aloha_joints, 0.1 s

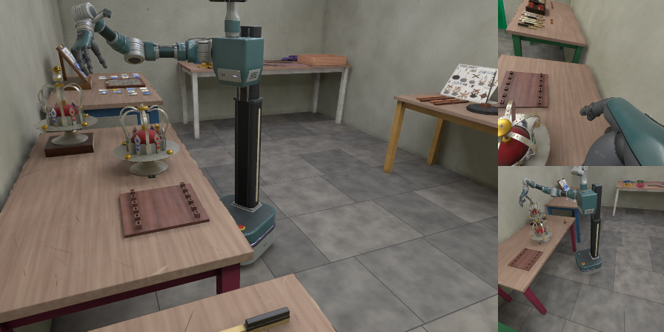R joints 88 42 -54 67 91 -86 4, 652 -204 1126, -17 25 -95, 90 44 -5, 96, tips 15 -12 123, 24 105 124, 6 106 125, -10 40 66, -21 39 60. Torso joints 659. Base. Camera 1424 982 1308, -77 -49 -40, -55 84 3
[1.528, 0.735, -0.947, 1.168, 1.583, -1.504, 0.073, 1.00, 0.015, -0.012, 0.123, 0.024, 0.105, 0.124, 0.006, 0.106, 0.125, -0.010, 0.040, 0.066, -0.021, 0.039, 0.060, 0.659, 0.000, 0.000, 0.000]

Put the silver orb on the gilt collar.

[1.529, 0.734, -0.948, 1.174, 1.581, -1.505, 0.078, 1.00, 0.015, -0.012, 0.123, 0.024, 0.106, 0.125, 0.006, 0.106, 0.125, -0.010, 0.041, 0.066, -0.021, 0.039, 0.060, 0.659, 0.006, -0.013, 0.000]
